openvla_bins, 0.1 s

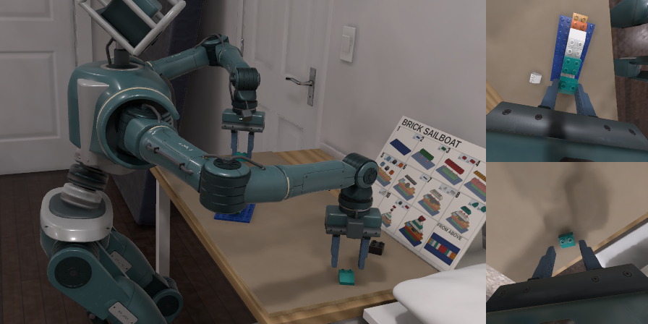R 225 213 1211, -4 94 34, 100 6 -4, 46. L -3 -21 1556, -5 94 33, -99 -10 13, 31. Base. Camera 650, 5 -94 -33

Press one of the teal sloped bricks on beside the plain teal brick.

128 128 128 128 128 128 106 128 129 129 127 128 128 48 128 128 128
